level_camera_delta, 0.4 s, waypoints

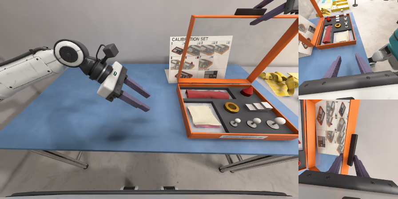R 459 74 554, 1 60 80, 1 -80 60, 44. L -12 294 255, 71 71 -1, -2 0 -100, 59. Base. Head 0 48. Camera 472, 0 74 67, 100 0 0

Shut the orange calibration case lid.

R501504492495500500498 L500500500500500501500 B500500500
